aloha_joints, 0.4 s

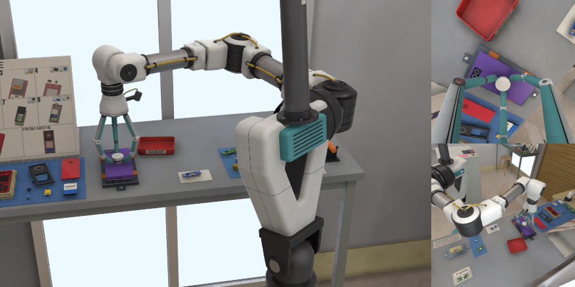R joints 101 17 -88 97 93 -93 -65, 598 44 41, 0 0 -100, -82 57 0, 33, tips 0 -22 200, 20 12 200, -20 12 200. Torso joints 253. Base. Camera -672 978 901, 61 -64 -46, -72 -69 0
[1.754, 0.304, -1.529, 1.695, 1.627, -1.623, -1.136, 0.19, 0.000, -0.022, 0.200, 0.020, 0.012, 0.200, -0.020, 0.012, 0.200, 0.253, 0.000, 0.000, 0.000]

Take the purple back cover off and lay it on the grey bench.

[1.754, 0.304, -1.529, 1.695, 1.628, -1.623, -1.136, 0.06, 0.000, -0.009, 0.197, 0.008, 0.005, 0.197, -0.008, 0.005, 0.197, 0.253, 0.000, 0.000, 0.000]
